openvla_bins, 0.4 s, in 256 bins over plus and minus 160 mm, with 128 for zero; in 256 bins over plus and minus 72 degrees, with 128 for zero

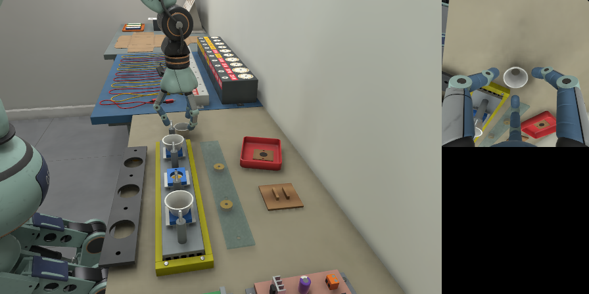R -107 -74 813, 0 85 53, 98 -9 16, 64, tips 0 -40 146, 35 20 147, -35 20 147. Base. Camera 414, 1 -85 -52

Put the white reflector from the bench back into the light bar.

128 138 134 128 128 128 115 128 128 128 128 128 128 128 128 128 128 128 128
